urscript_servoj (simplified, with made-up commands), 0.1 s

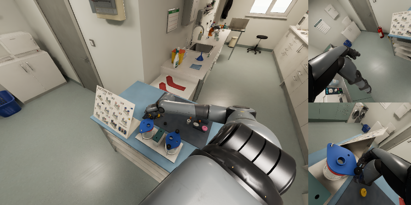R joints 5 64 -29 102 64 -38 -10, 525 -347 166, 0 -1 -100, 85 53 0, 32, tips 17 22 123, 26 71 125, 6 71 125, -13 40 66. L joints -24 71 65 127 90 -97 16, 372 481 601, 0 0 -100, -100 0 0, 96, tips 17 13 122, 29 -106 123, 6 -107 125, -18 -107 121. Torso joints 928. Base. Head -38 45. Camera 115 -51 826, 56 -44 -71, -62 -79 0
right: servoj([0.0871, 1.1166, -0.5146, 1.7772, 1.1099, -0.6581, -0.1675])
right: rq_move(170)
right: set_thumb([0.017, 0.022, 0.123])
right: set_index([0.026, 0.071, 0.125])
right: set_middle([0.006, 0.071, 0.125])
right: set_ring([-0.013, 0.040, 0.066])
left: servoj([-0.4225, 1.2357, 1.1393, 2.2212, 1.5675, -1.6928, 0.2749])
left: rq_move(0)
left: set_thumb([0.017, 0.013, 0.122])
left: set_index([0.029, -0.106, 0.123])
left: set_middle([0.006, -0.107, 0.125])
left: set_ring([-0.018, -0.107, 0.121])
set_torso([0.928])
set_base([0.000, 0.000, 0.0000])
set_head([-0.6647, 0.7851])

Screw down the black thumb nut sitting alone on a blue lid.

right: servoj([0.0918, 1.1250, -0.5135, 1.7724, 1.1616, -0.6560, -0.2119])
right: rq_move(169)
right: set_thumb([0.017, 0.022, 0.124])
right: set_index([0.025, 0.071, 0.124])
right: set_ring([-0.013, 0.041, 0.066])
left: servoj([-0.4226, 1.2340, 1.1424, 2.2229, 1.5687, -1.6955, 0.2749])
set_head([-0.6634, 0.7852])
